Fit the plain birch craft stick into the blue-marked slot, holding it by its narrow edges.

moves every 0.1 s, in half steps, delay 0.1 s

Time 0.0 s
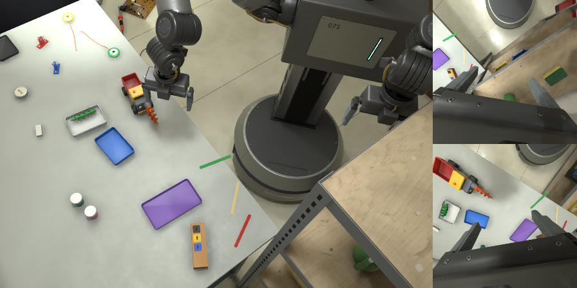C562 R483744409500600500598500479110e479655469 L608704372500600500598500480110e663625419

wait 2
R493500500497502500500
R484500502494502499500
R471500504490504500500
R460502507486506501500e480520544
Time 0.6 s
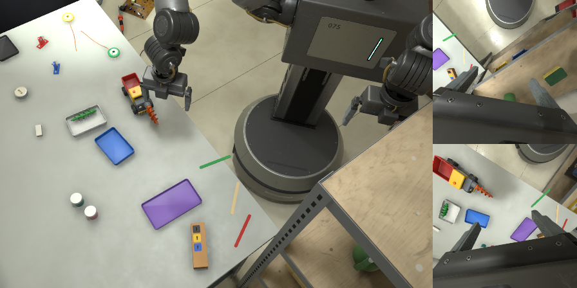C562 R480744409500600497598499478110e477657472 L608704372500600500598500480110e663625419

R450504509482510499500e477528557
R443510510479510498500e473538565
R438516511476510498500e469552570
R437526509474510499500e466566572
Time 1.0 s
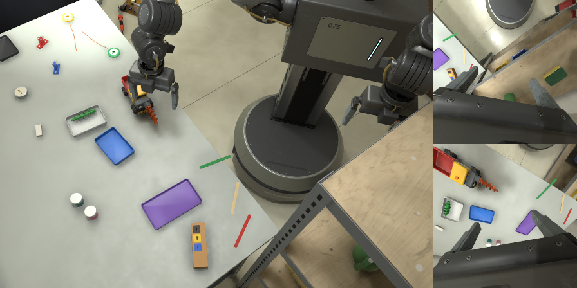C562 R469746411501599483596494472110e472664484 L608704372500600500598500480110e663625419

R439536505472512498500e465580570
R444546499472510498500e465594563
R452556488473508497500e466604552
R463566477473504497500e469616535
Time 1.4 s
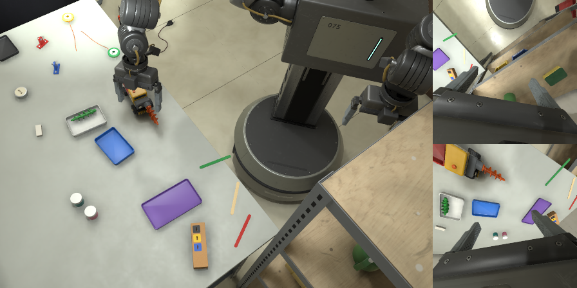C562 R459754411501594465594487468110e465681496 L608704372500600500598500480110e663625419

R479574461473502497500e473624520
R496576444474498499500e477626499
R513576426477496499500e481624474
R528570410478492501500e486620458
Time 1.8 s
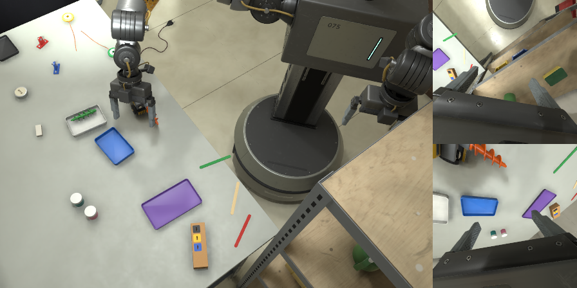C562 R457770399504586449594479472110e460705497 L608704372500600500598500480110e663626419

R543560396480488503500e492608439
R558550386481484504500e499594424
R567534379482482509500e504576410
R573520380484482512500e509560404
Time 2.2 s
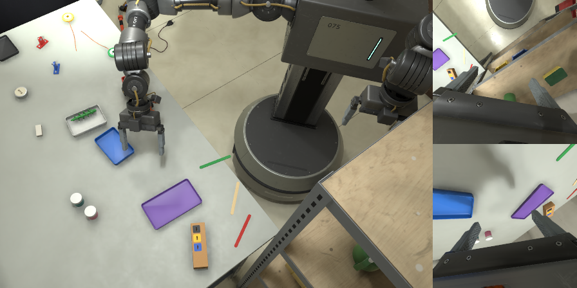C562 R468779378507579439597480485110e460724483 L608704372500600500598500480110e663625419

R581508381485480513500e514550401
R580496386486480515500e517534401
R576486397486480515500e518520410
R571480411487482517500e520510416
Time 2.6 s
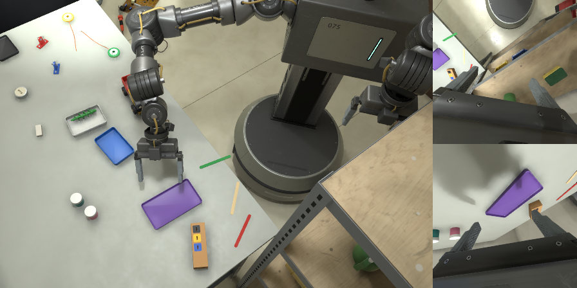C562 R481779359508575434599488498110e463731464 L608704372500600500598500480110e663626419

R565478423489484515500e520504426
R555478437491488514500e518498437
R543478451494490512500e515492449
R533482464494492509500e512492462
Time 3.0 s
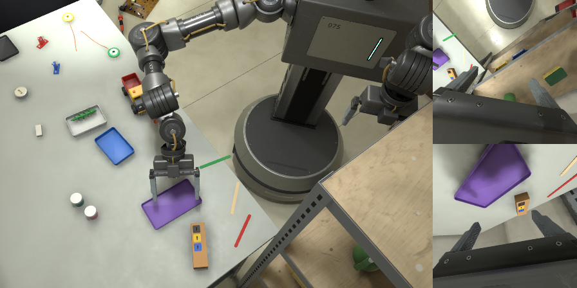C562 R492775346507572430600498507110e466731451 L608704372500600500598500480110e663625419

R521488477
hold
hold
hold
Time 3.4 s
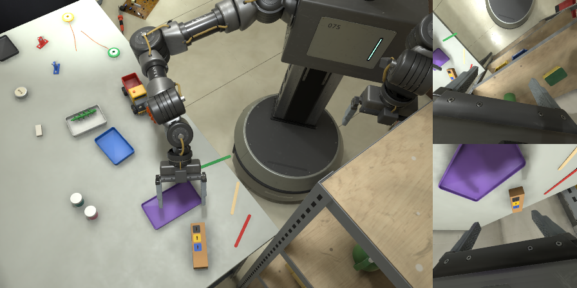C562 R495774343507571430600500509110e467731448 L608704372500600500598500480110e663626419

R505502494503500500495
R513504483506500501481
R524506465511500502500
R532512449517500503477
R543526434522500503500
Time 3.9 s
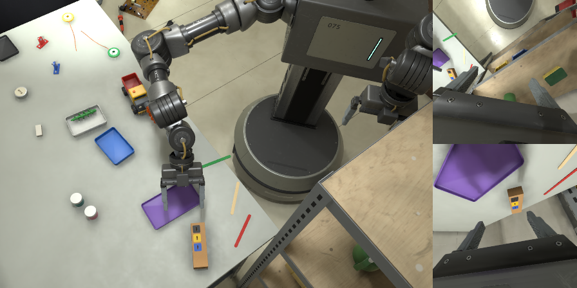C562 R498774338507574433600500509084e472730439 L608704372500600500598500480110e663625419

R548540430525500504485
R542554442521500502500
R526558461513500501500
R513552483506500501500
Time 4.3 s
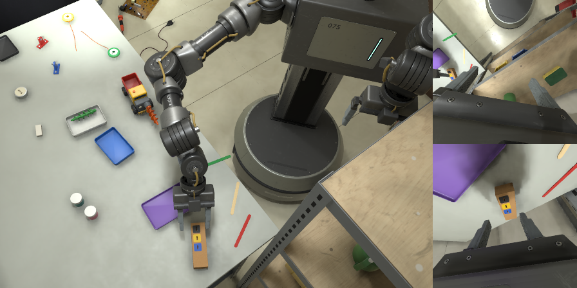C562 R506784326506583445600500510062e483731422 L608704372500600500598500480110e663626419

R504534495
R500518500
hold
hold
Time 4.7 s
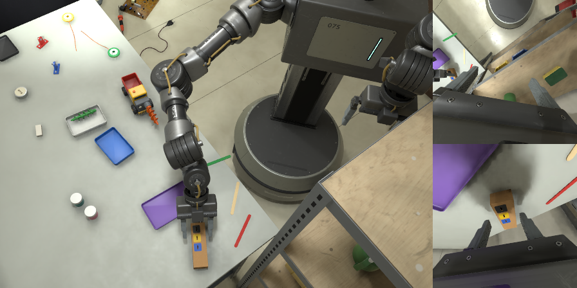C562 R506789325506584446600500510062e485733421 L608704372500600500598500480110e663626419

hold
hold
R504506502
R508514504
R508524504
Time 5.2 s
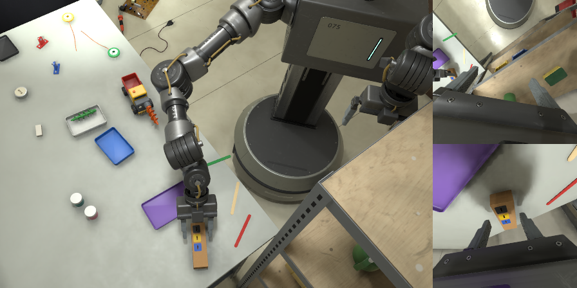C562 R507790325505584446600500510062e485734421 L608704372500600500598500480110e663626419

R504530502
R500530500
R500524500
R500512500
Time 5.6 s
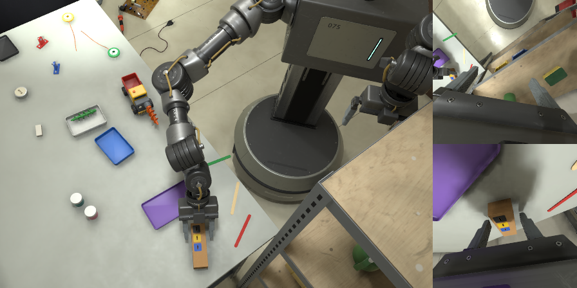C562 R508795325506584446600500510062e485737422 L608704372500600500598500480110e663626419

hold
hold
R500500500500500500460
R500500500500500500460
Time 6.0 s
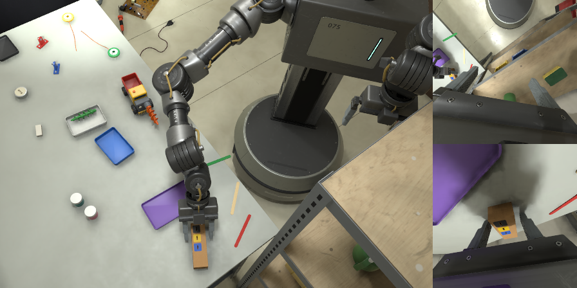C562 R508796325505584446600500510061e486737422 L608704372500600500598500480110e663626419

R500500500500500500460
R500498500500500500460
R500498500500500500490
R500498500500500500490
R500500500500500500490
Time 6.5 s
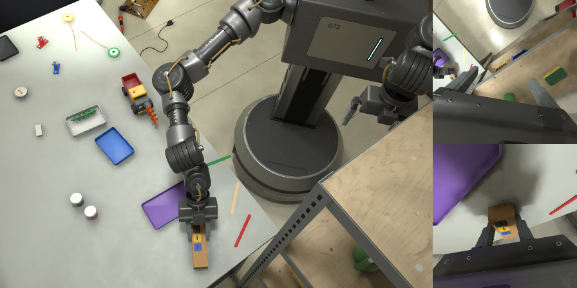C562 R507796325506584446600500510041e486737422 L608704372500600500598500480110e663626419

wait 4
R498498501500496500500
R496496501500492500500
R490494500500484500500
R488492497500476500500
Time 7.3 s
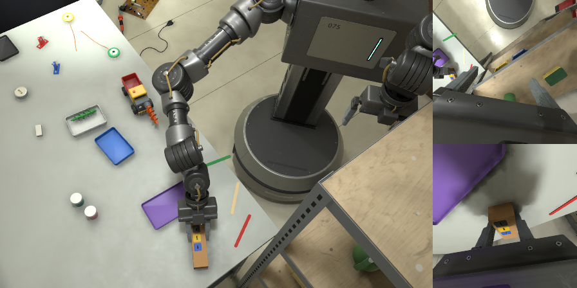C562 R507796325507584446599500513041e485737422 L608704372500600500598500480110e663626419

R480494497500468500500
R478496497500464500500
R475498496500462500500
R478498497500464500500
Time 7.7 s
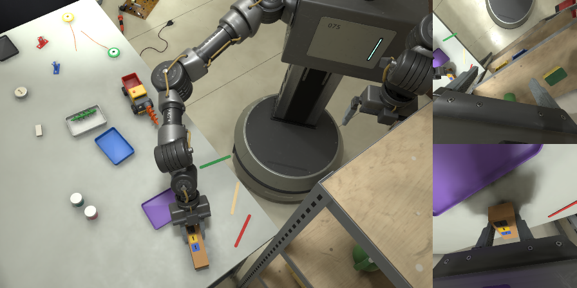C562 R503795325519584449594500534041e485733420 L608704372500600500598500480110e663626419

R480498497498470501500
R483500500498476501500
R484504499
R484506499
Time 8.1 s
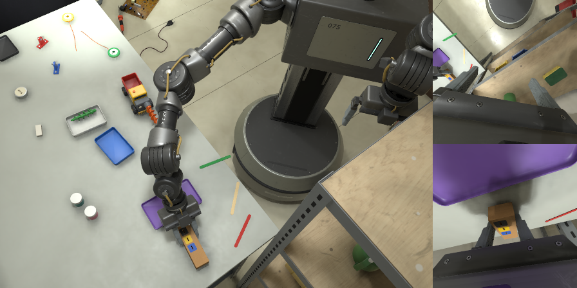C562 R499796324528584453585500552041e488730417 L608704372500600500598500480110e663625419

R489504498
R494500499500500500500
hold
hold
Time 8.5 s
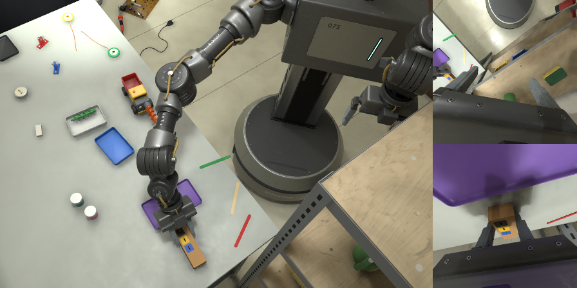C562 R498796324528584453585500552041e488730416 L608704372500600500598500480110e663626419

R500500500500500500516
hold
hold
hold
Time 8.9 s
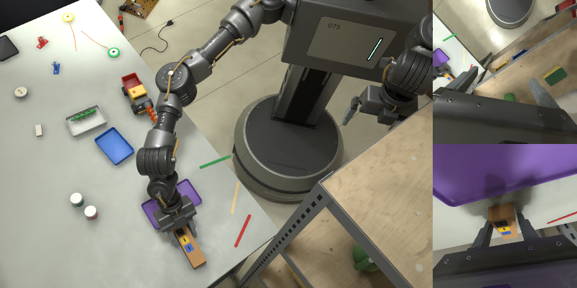C562 R497796324529584453585500552057e488730416 L608704372500600500598500480110e663626419

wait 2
R500488500
R501474502500500500494
R505448504
R514434512503504500490
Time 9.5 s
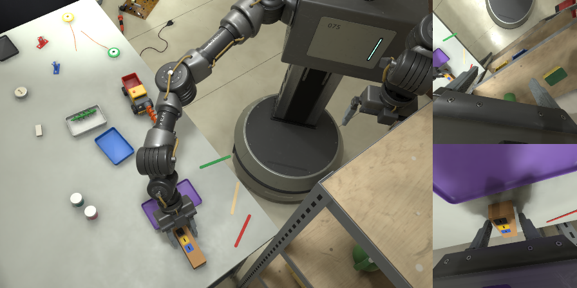C562 R498792324529584453585500552051e487728417 L608704372500600500598500480110e663626419

R535440531503518500500
R556462553506532501495
R573482573506544501500
R582488578507546502494e476512535
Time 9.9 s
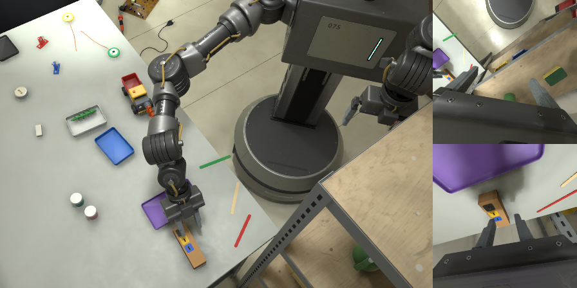C562 R505783331521585452592500540040e480729425 L608704372500600500598500480110e663626419

R589496581506548501500e486490515
R593502583504548499494e498466494
R594508585504550499500e513456471
R590512585503550500497e531442448
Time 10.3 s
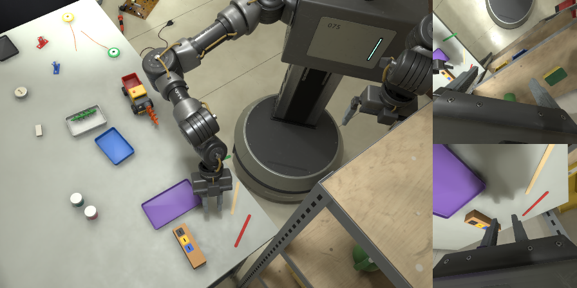C562 R522782346505586450600500509029e479725425 L608704372500600500598500480110e663625419

R579524574500544500500e544446438
R560538558500534500500e549460442
R538544539501522502500e540478453
R517538520e523488473
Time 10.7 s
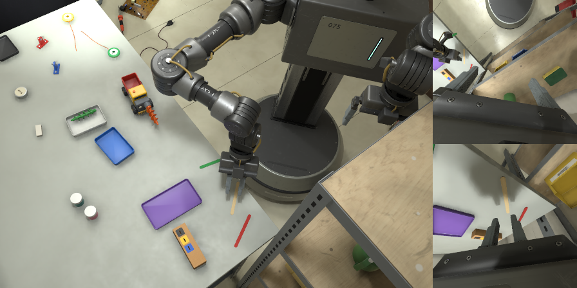C562 R535787360491586450598500482026e487717415 L608704372500600500598500480110e663625419

R504524505e506496491
R500514500502500499500e499494498
Re499490498
hold
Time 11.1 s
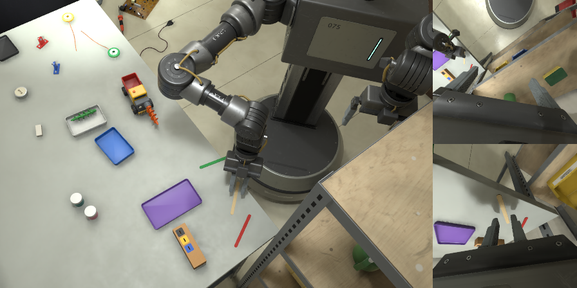C562 R536792361490586451598500479026e489716414 L608704372500600500598500480110e663625419

R501500502
hold
hold
R500506500
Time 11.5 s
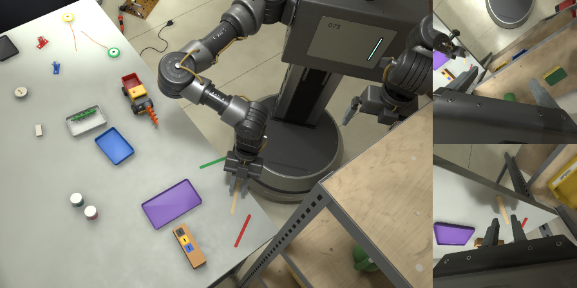C562 R536792361490587451598500480026e489716414 L608704372500600500598500480110e663625419

R502514499e500500497
R502524499e504496495
R500526500e503502498
R500524500e502508499
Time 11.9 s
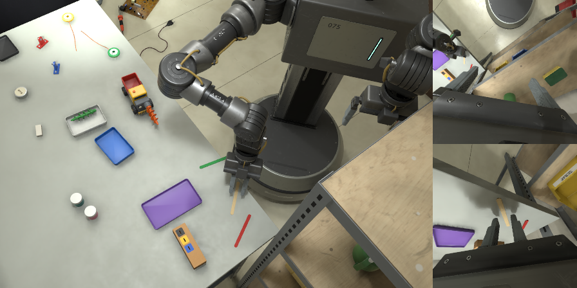C562 R537795361490587451598500480026e489716413 L608704372500600500598500480110e663626419

R500518500
R500510500
hold
hold
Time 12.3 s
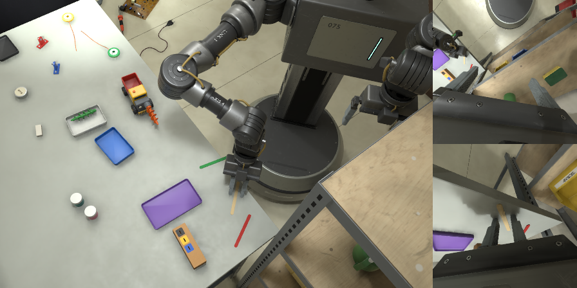C562 R537798361490586451598500479025e489717413 L608704372500600500598500480110e663625419

hold
hold
R500504500502500499496
R500502500502500499474
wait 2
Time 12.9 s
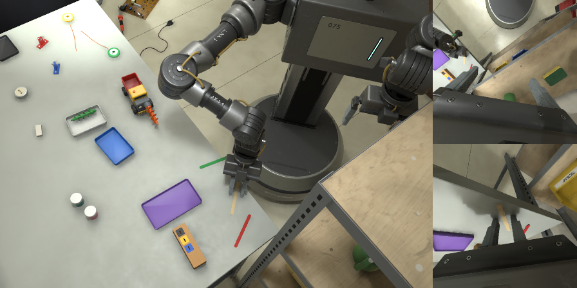C562 R536798361490587451598500479011e489717413 L608704372500600500598500480110e663625419

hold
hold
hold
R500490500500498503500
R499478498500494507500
